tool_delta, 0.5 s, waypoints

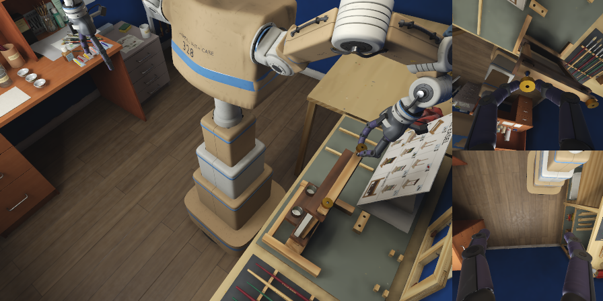R -453 558 840, 0 100 0, 73 0 -68, 126, tips 0 -74 146, 0 74 147. L 338 679 523, -31 94 10, -13 6 -99, 22, tips 0 19 146, 0 -19 146. Base. Camera 1100, -5 79 62, 100 6 0

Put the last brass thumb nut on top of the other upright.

R500500500500500500500 L506500513500502500484t500495498i500508498
